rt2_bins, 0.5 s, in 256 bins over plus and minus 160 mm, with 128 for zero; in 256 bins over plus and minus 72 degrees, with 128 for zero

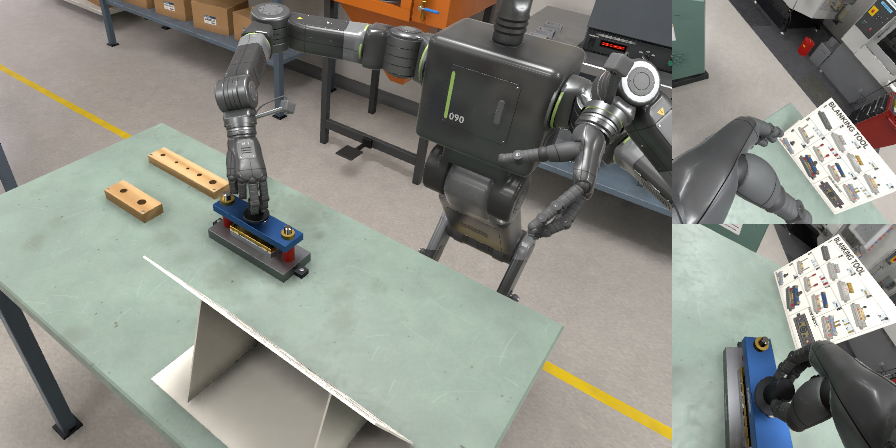R 452 -288 132, 1 0 -100, 60 80 0, 23, tips 14 28 124, 25 65 125, 6 67 125, -10 40 60, -21 40 54. L 405 214 370, 57 -68 -47, -55 -73 40, 96, tips 15 12 123, 21 -106 124, 4 -106 125, -13 -107 122, -28 -104 102. Base. Camera 1087 369 816, -63 -45 -63, -61 79 5

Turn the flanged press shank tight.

0 128 128 128 128 128 118 235 129 128 128 128 127 127 128 128 128 128 129 127 127 130 126 128 128 128 128 128 128 0 128 128 128 128 128 128 128 128 128 128 128 128 128 128 128 128 128 128
